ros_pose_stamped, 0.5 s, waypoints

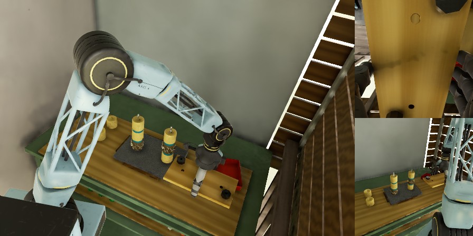R 367 -454 193, 0 2 -100, 96 -28 -1, 134, tips 0 -81 177, 30 77 179, 0 77 178, -30 77 178. Camera -345 -345 1062, 77 3 -64, 13 -98 12
pose: {position: {x: 0.3668, y: -0.4539, z: 0.1928}, orientation: {x: -0.801, y: -0.599, z: -0.004, w: 0.007}}
gripper: {position: 0.1343}
thumb: {thumb_x: 0.0000, thumb_y: -0.0809, thumb_z: 0.1768}
index: {index_x: 0.0303, index_y: 0.0766, index_z: 0.1790}
middle: {middle_x: 0.0000, middle_y: 0.0766, middle_z: 0.1783}
ring: {ring_x: -0.0303, ring_y: 0.0769, ring_z: 0.1784}

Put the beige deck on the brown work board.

pose: {position: {x: 0.3353, y: -0.4864, z: 0.0814}, orientation: {x: -0.801, y: -0.598, z: -0.002, w: 0.005}}
gripper: {position: 0.1193}
thumb: {thumb_x: 0.0000, thumb_y: -0.0622, thumb_z: 0.1799}
index: {index_x: 0.0303, index_y: 0.0671, index_z: 0.1809}
middle: {middle_x: 0.0000, middle_y: 0.0651, middle_z: 0.1802}
ring: {ring_x: -0.0303, ring_y: 0.0664, ring_z: 0.1804}
